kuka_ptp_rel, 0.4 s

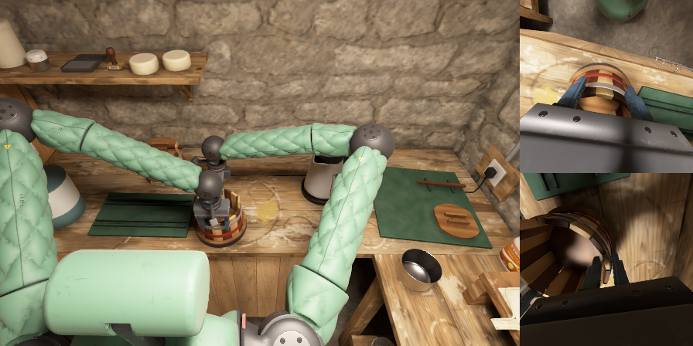R joints 115 34 -114 114 -74 74 -13, 679 -61 1036, 0 0 -100, 100 -5 0, 20. L joints 125 20 -116 129 110 -61 93, 507 -52 1037, 0 0 -100, 5 100 0, 70. Torso joints 643. Base. Camera -91 -176 1873, 71 -4 -70, -5 -100 0

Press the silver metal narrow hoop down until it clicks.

R: PTP_REL {A1 0.49, A2 -0.22, A3 -0.80, A4 0.36, A5 0.15, A6 -0.75, A7 0.20}
L: PTP_REL {A1 -0.36, A2 0.03, A3 -0.15, A4 -0.59, A5 -0.16, A6 -0.15, A7 -0.51}
SET_torso({t1 -1.3})
